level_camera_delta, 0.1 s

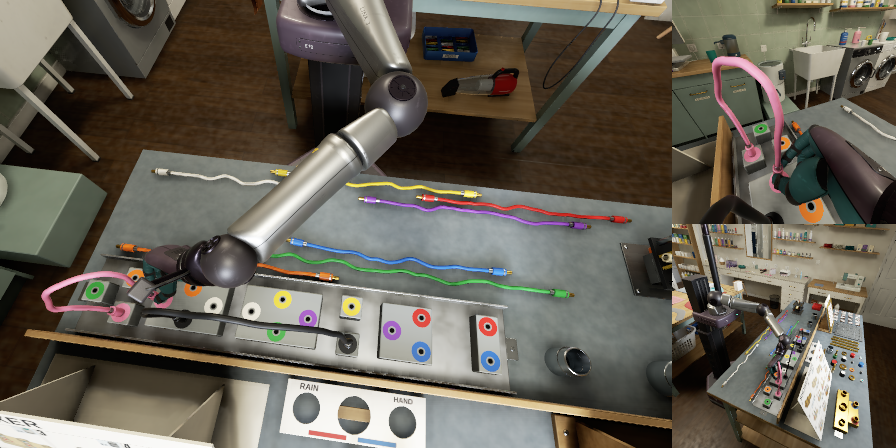R -329 570 120, -46 78 -43, -68 0 73, 2, tips 16 34 124, 16 58 125, 7 45 63, -10 43 56, -22 42 51. Base. Camera 1506, 1 91 42, 100 -1 0

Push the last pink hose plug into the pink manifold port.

R500505500500500499498t502524490i505477490m500500500r500500500l500500500 B500500500
